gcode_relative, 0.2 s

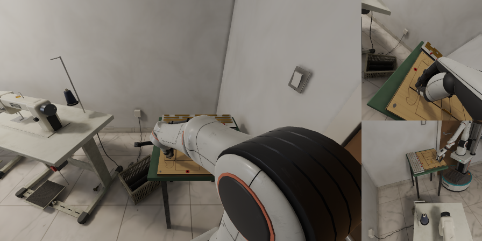R 537 -32 861, -3 -7 -100, 92 -39 0, 0, tips 21 61 175, 33 74 178, 9 74 177, -14 60 82, -31 58 74. Base. Head -23 36. Camera 21 122 1473, 75 -32 -59, -39 -92 0

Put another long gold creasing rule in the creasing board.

G91 G1 X0.0 Y-0.6 Z5.4
M100 (thumb) -0.9 -7.0 2.0
M100 (index) 0.7 4.7 1.1
M100 (middle) -0.3 3.8 1.3
M100 (ring) 0.2 -0.9 2.1
M100 (little) -0.6 -0.3 2.1
